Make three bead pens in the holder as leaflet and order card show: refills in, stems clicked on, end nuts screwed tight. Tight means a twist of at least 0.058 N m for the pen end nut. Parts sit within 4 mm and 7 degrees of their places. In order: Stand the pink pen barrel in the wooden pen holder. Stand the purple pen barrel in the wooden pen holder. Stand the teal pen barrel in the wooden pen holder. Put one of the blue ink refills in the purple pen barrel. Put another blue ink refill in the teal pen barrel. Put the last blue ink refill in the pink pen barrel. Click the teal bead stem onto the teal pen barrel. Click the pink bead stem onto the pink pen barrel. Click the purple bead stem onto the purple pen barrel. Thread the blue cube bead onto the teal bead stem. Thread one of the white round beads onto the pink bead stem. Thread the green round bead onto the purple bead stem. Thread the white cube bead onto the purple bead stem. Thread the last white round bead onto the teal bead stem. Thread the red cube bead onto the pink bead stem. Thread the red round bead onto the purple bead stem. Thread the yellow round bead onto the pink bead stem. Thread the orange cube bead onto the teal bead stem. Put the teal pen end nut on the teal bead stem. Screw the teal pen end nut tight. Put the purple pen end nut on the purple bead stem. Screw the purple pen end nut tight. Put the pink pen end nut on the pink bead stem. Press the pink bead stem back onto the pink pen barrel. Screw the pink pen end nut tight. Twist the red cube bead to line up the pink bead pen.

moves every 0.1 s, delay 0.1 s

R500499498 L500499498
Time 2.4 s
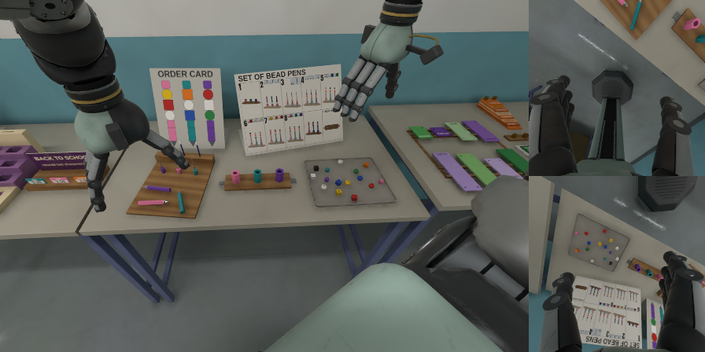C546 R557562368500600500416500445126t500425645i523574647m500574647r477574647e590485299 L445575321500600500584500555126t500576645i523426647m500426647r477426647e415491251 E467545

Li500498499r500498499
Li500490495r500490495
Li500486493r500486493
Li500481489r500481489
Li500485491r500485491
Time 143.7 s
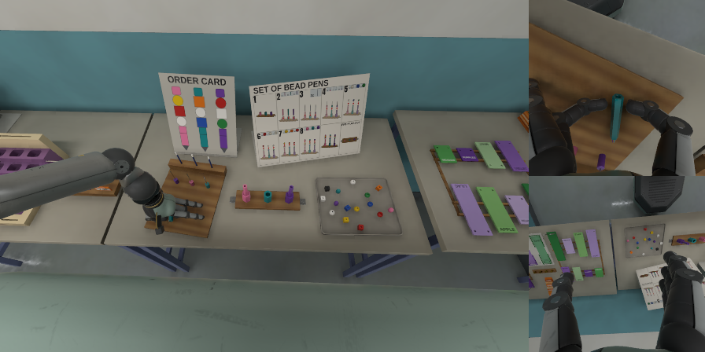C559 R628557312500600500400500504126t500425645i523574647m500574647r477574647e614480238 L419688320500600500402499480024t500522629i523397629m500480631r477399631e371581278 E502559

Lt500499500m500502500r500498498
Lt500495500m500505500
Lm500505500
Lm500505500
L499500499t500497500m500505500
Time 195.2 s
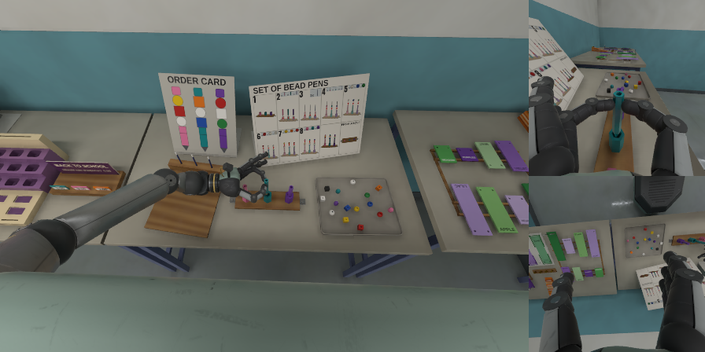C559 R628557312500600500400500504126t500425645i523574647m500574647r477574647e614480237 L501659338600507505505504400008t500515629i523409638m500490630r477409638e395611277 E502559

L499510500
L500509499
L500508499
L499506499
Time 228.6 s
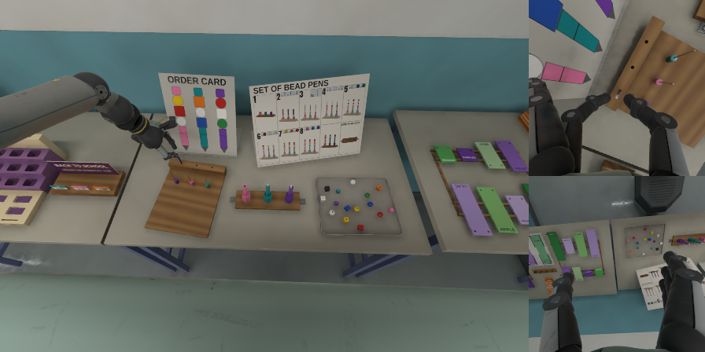C559 R628557312500600500400500504126t500425645i523574647m500574647r477574647e614480237 L419663372528595515526507404018t500519645i523400632m500483646r477397629e379565296 E502559

hold
hold
hold
Lt500496500i500497498m500503500
Lt500494500m500505500
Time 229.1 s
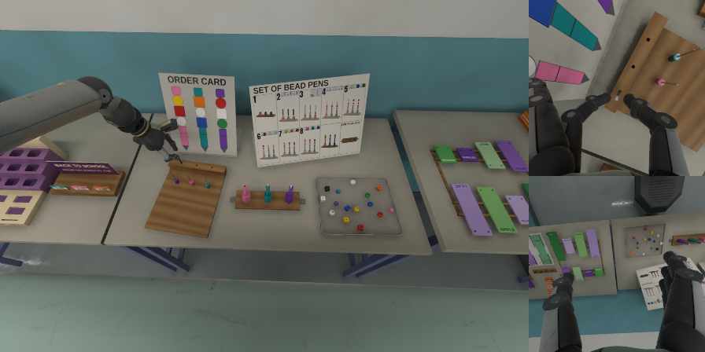C559 R628557312500600500400500504126t500425645i523574647m500574647r477574647e614480237 L419665372528595515526507404018t500519645i523400632m500483646r477397629e380566297 E502559

hold
Lt500494500m500505500
Lt500494500m500505500
Lt500494500m500505500
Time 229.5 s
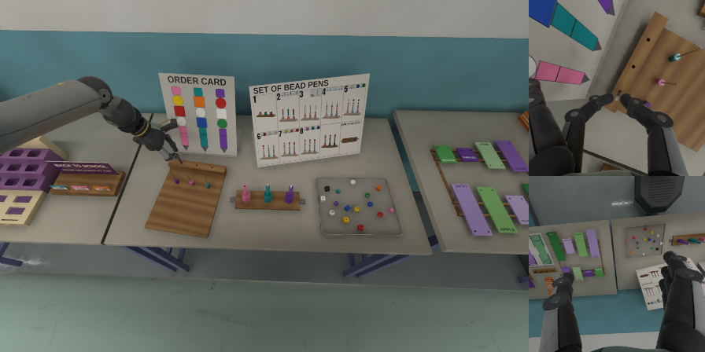C559 R628557312500600500400500504126t500425645i523574647m500574647r477574647e614480237 L419665372528595515526507404009t500514645i523398630m500488646r477397629e380566297 E502559

Lt500494500m500505500
Lt500497498i500501501m500505498r500501501
Li500505504m500506497r500505505
Li500506505r500506505
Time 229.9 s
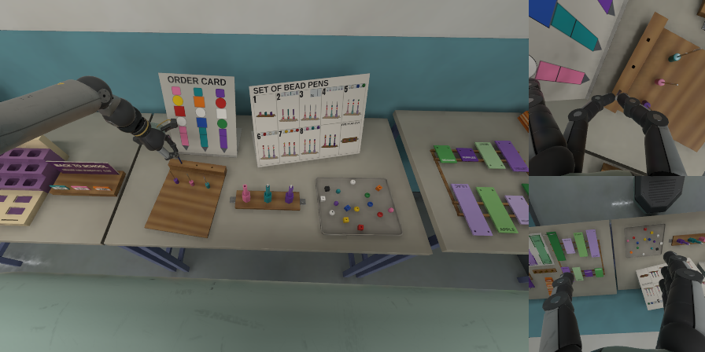C559 R628557312500600500400500504126t500425645i523574647m500574647r477574647e614481237 L419665372528595515526507404002t500510646i523398629m500490648r477398629e380566297 E502559

Li500506505r500506505
Li500506505m500504498r500504503
Li500505504r500504503
L500492499
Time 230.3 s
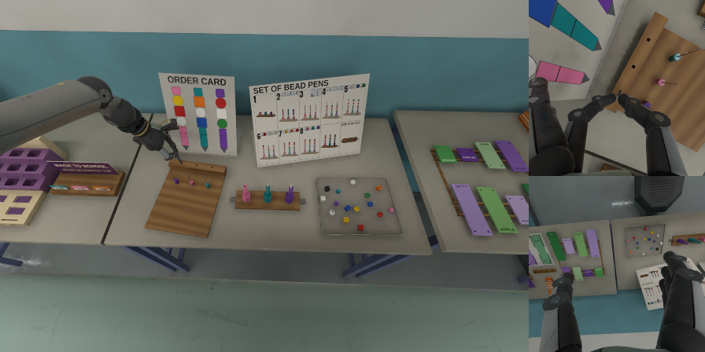C559 R628557312500600500400500504126t500425645i523574647m500574647r477574647e614480237 L419665372528595515526507404002t500510645i523404635m500491647r477404635e380566297 E502559

L500480499i500501500r500503502
L508471495500501500500
L522467487500502499500i500501500r500502501e494485498
L536469481500503499500
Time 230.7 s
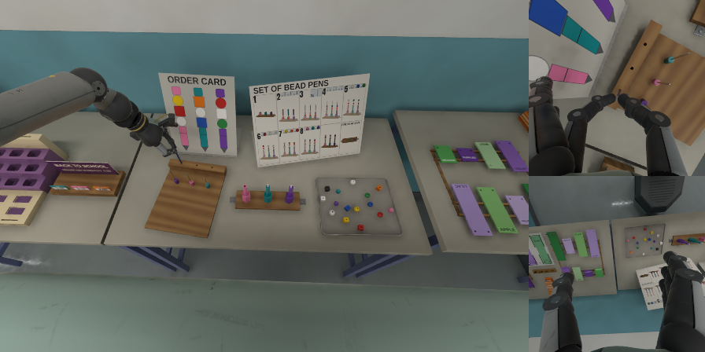C559 R628557312500600500400500504126t500425645i523574647m500574647r477574647e614480237 L421658372528595515525508404002t500510645i523408637m500491646r477408637e378563295 E502559

L547476476499504499500
L552482473499505499500
L554485473500505499500
L553486472500506499500e509498510
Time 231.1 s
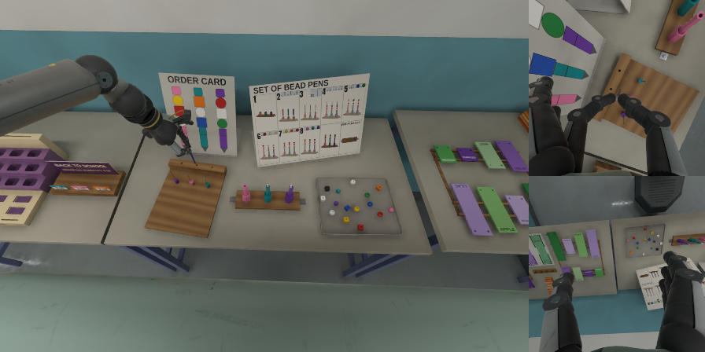C559 R628557312500600500400500504126t500425645i523574647m500574647r477574647e614480237 L440647363530594513520507402002t500510645i523409638m500491646r477409638e377559295 E502559

L552486470501507500500e512497513
L550486469502508500500e514499514
L547488469502508500500e516500515
L542490471501507501500e517499516
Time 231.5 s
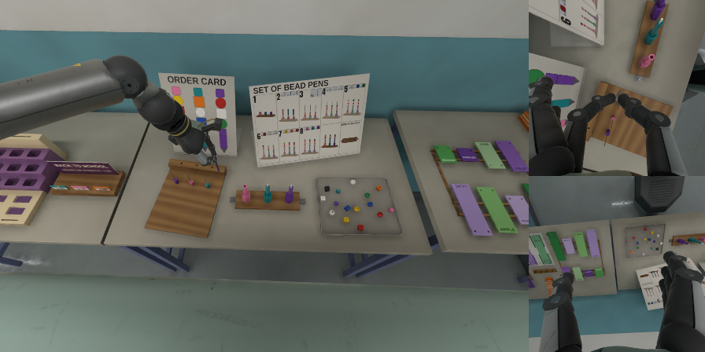C559 R628557312500600500400500504126t500425645i523574647m500574647r477574647e614480237 L463641350532594512510510401002t500510645i523409638m500491646r477409638e381559300 E502559

L536491474501506501500
L528496480501505500500
L518502486501504500500
L509504491
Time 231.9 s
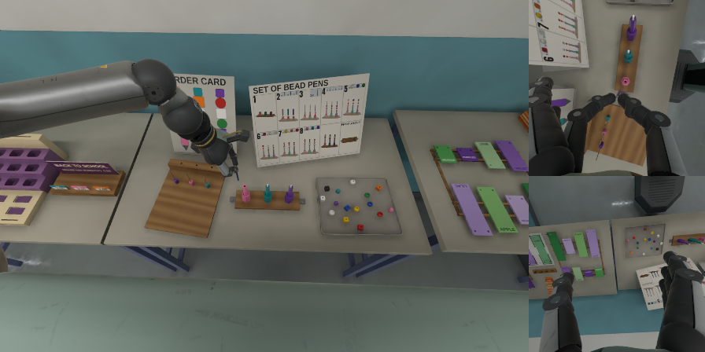C559 R628557312500600500400500504126t500425645i523574647m500574647r477574647e614480237 L479638340532594512501512401002t500510645i523409638m500491646r477409638e388559306 E502559

L503502496
hold
hold
hold
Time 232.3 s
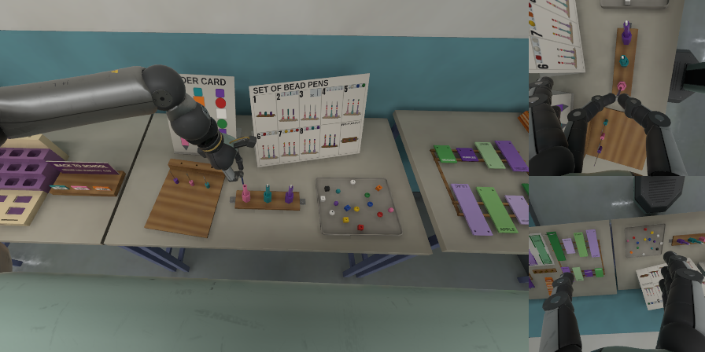C559 R628557312500600500400500504126t500425645i523574647m500574647r477574647e614480237 L482639338532594511499512401002t500510645i523409638m500491646r477409638e390560307 E502559

hold
hold
L498499499
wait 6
L501501499
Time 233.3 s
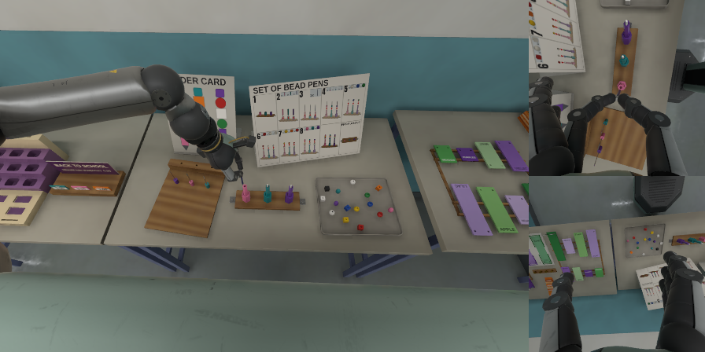C559 R628557312500600500400500504126t500425645i523574647m500574647r477574647e614480237 L481639338532594511499512401002t500510645i523409638m500491646r477409638e390560307 E502559

L502503499
L503503499499500500500
L502502499
L500503499
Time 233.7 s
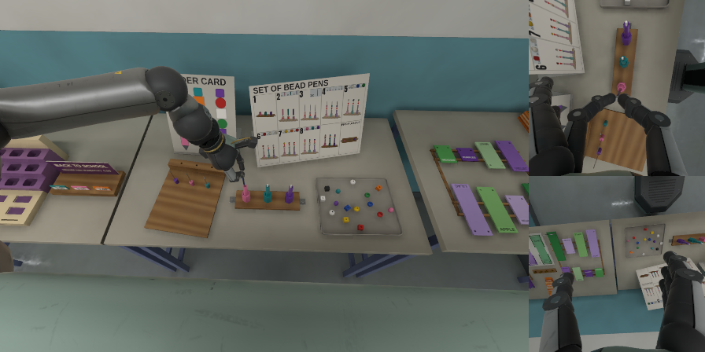C559 R628557312500600500400500504126t500425645i523574647m500574647r477574647e614480237 L482640338532594510499511401002t500510645i523409638m500491646r477409638e391561308 E502559

L499505499
L499507499
L499508499
L499511499
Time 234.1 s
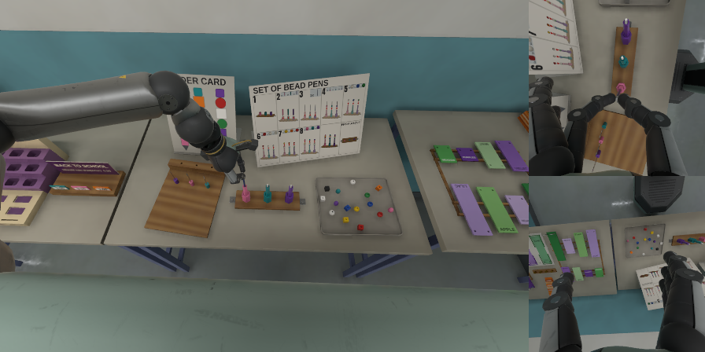C559 R628557312500600500400500504126t500425645i523574647m500574647r477574647e614480237 L483642338532594510499511401002t500510645i523409638m500491646r477409638e391562308 E502559

L499514499
L499515499
L499515499
L499515499501500499500
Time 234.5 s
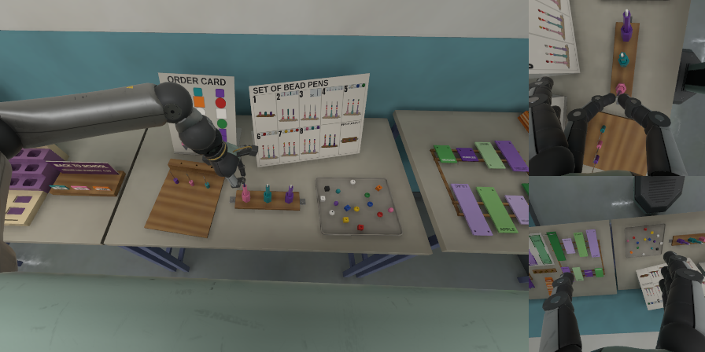C559 R628557312500600500400500504126t500425645i523574647m500574647r477574647e614480237 L482649338532594510499511401002t500510645i523409638m500491646r477409638e392565307 E502559

L499514499
L499513499e502504500
L500511499
L499509499
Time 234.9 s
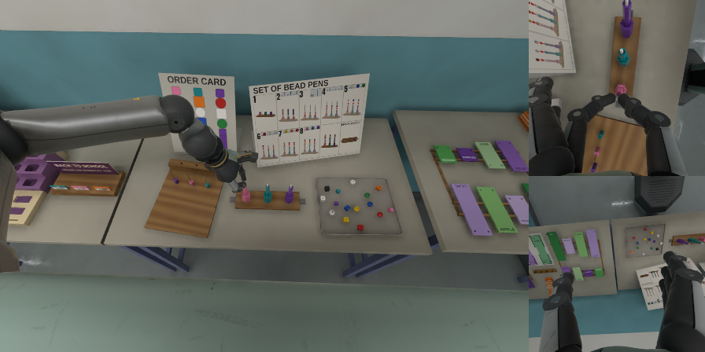C559 R628557312500600500400500504126t500425645i523574647m500574647r477574647e614480237 L482655338532594511499512401002t500510645i523409638m500491646r477409638e392568307 E502559

L499508499
L499506499
L499505499
hold
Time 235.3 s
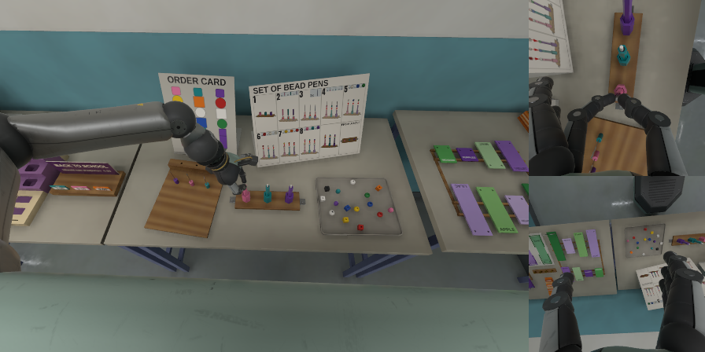C559 R628557312500600500400500504126t500425645i523574647m500574647r477574647e614480237 L482659338532594511499512401002t500510645i523409638m500491646r477409638e392570306 E502559

hold
hold
Lt500499500m500503499
Lt500501500m500501500
Lm500499500
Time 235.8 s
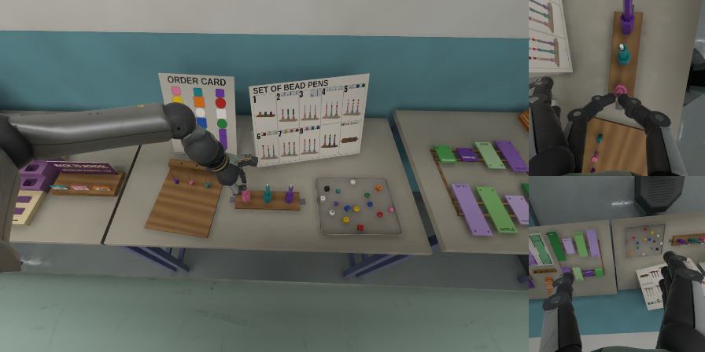C559 R628557312500600500400500504126t500425645i523574647m500574647r477574647e614480237 L482660338532594511499512401002t500511645i523409638m500491646r477409638e392571306 E502559

hold
Lt500501500m500499500
Lm500498500
Lt500505500i500499500m500495500r500499500
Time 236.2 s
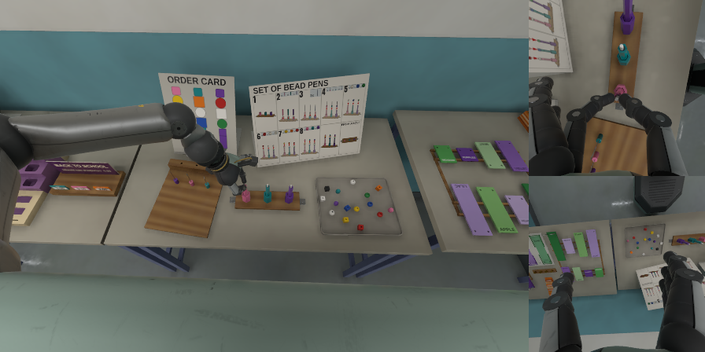C559 R628557312500600500400500504126t500425645i523574647m500574647r477574647e614480237 L482660338532594511499512401005t500512645i523409638m500489647r477409638e392571306 E502559

Lt500508500i500494496m500492500r500494496
Lt500511500i500492494m500490500r500492494
Lt500508500i500492494r500493494
Li500494495r500494495
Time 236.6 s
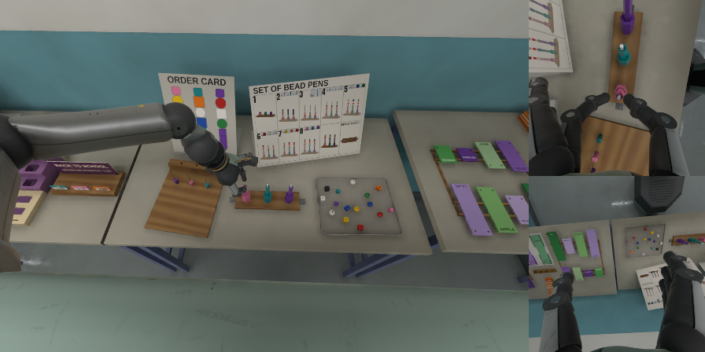C559 R628557312500600500400500504126t500425645i523574647m500574647r477574647e614480237 L482660338532594511499512401019t500519645i523404634m500482647r477404635e392571306 E502559

hold
Li500499499
Lr500499499
L500495499i500496496
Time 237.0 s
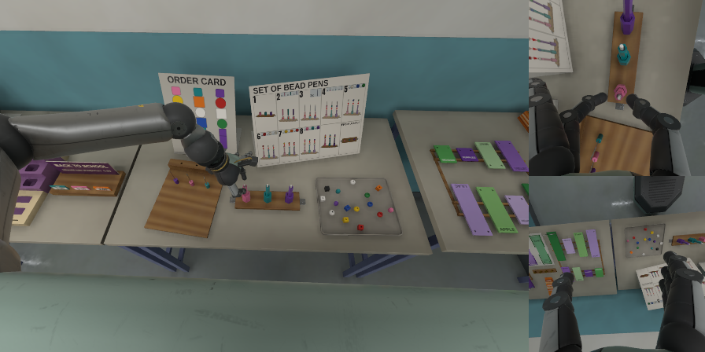C559 R628557312500600500400500504126t500425645i523574647m500574647r477574647e614480237 L482660338532594511499512401027t500523645i523400632m500478647r477398630e392571306 E502559

L500488499i500497497
L497486500500505501500i500497497
L492491502500514502500i500498498
L486496507498523501500
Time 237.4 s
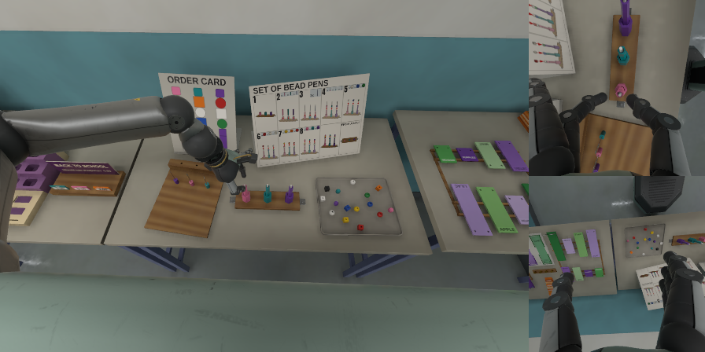C559 R628557312500600500400500504126t500425645i523574647m500574647r477574647e614481237 L482656338532594509493512401028t500523645i523400631m500478647r477397629e392569307 E502559

L479500511496529500500
L476501513496531498500e506488507
L475502513496533496500e511487511
L476502513498534496500
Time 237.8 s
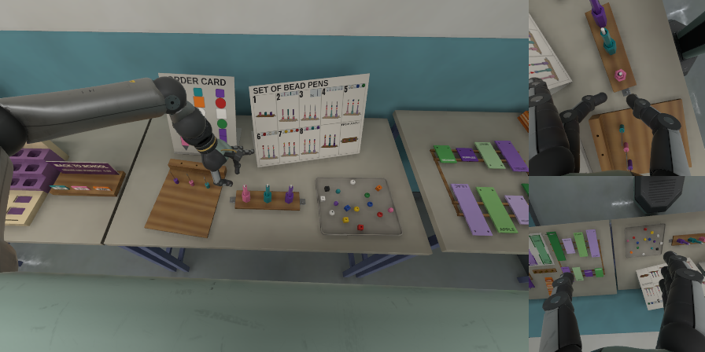C559 R628557312500600500400500504126t500425645i523574647m500574647r477574647e614481237 L473656343533594489451507413028t500523645i523401632m500478647r477397629e393564308 E502559

L477501512500533496500
L478500511502533496500
L479501509503533497500
L480500508505534498500
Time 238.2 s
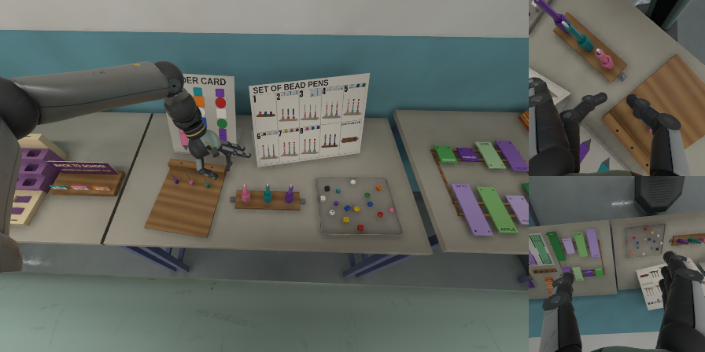C559 R628557312500600500400500504126t500425645i523574647m500574647r477574647e614480237 L464657347531592474419511442028t500523645i523401632m500478647r477397629e399559313 E502559

L481500506506533499500
L481500504507533501500
L481499503508533502500e515482508
L482500501507531502500
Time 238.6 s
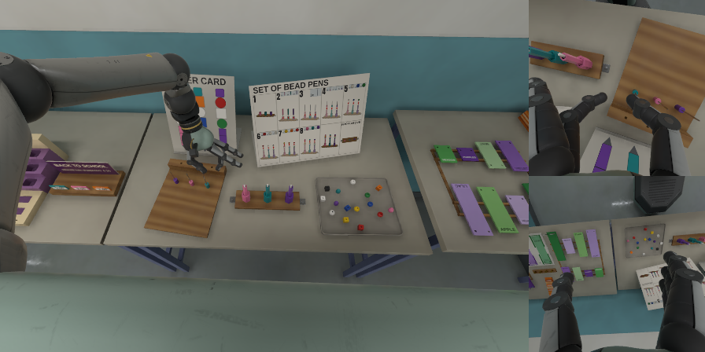C559 R628557312500600500400500504126t500425645i523574647m500574647r477574647e614480237 L455657350515594469401515496028t500523645i523401632m500478647r477397629e407554317 E502559

L484501500505528503500
L487503499504525503500
L490503499502521502500
L493507498500516501500
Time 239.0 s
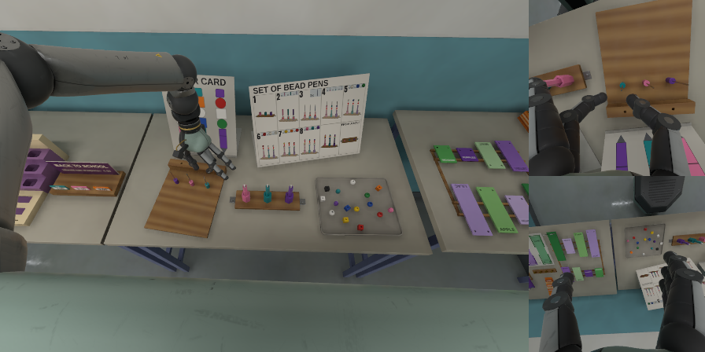C559 R628557312500600500400500504126t500425645i523574647m500574647r477574647e614481237 L448658351500596473408511537028t500523645i523401632m500478647r477397629e411548319 E502559

L496509499500510500500
L498509499500506500500
hold
hold
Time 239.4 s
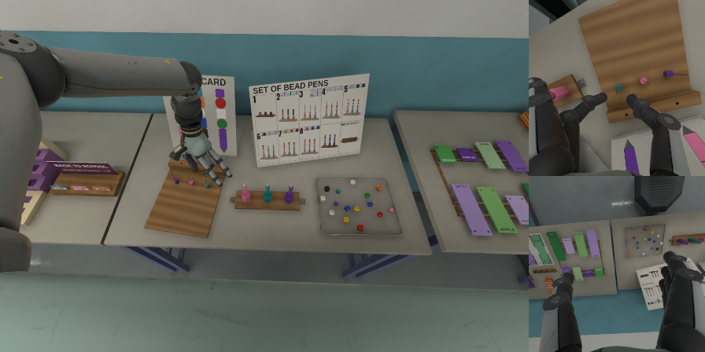C559 R628557312500600500400500504126t500425645i523574647m500574647r477574647e614480237 L447662351496596472414511550028t500523645i523401632m500478647r477397629e414549320 E502559

hold
hold
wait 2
L500506498
L501513497
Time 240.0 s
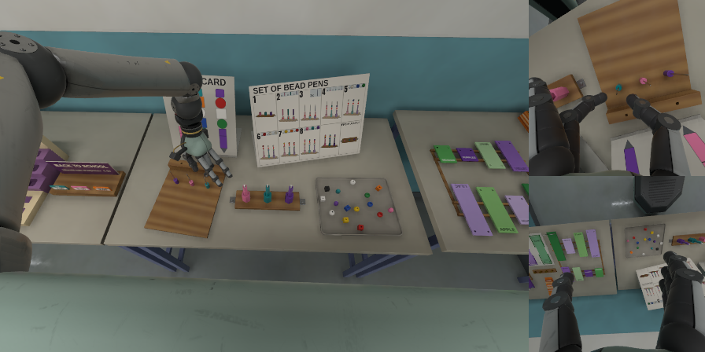C559 R628557312500600500400500504126t500425645i523574647m500574647r477574647e614480237 L447662351496596472414511550028t500523645i523401632m500478647r477397629e414549321 E502559

L501520497
L501524499
L500525499
L499523499
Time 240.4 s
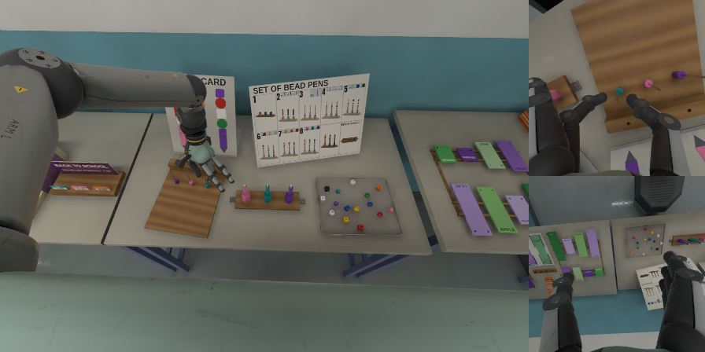C559 R628557312500600500400500504126t500425645i523574647m500574647r477574647e614481237 L447672350496596472414511550028t500523645i523401632m500478647r477397629e417555321 E502559

L499519499
L499516499
L499512500
L499509499e504512499
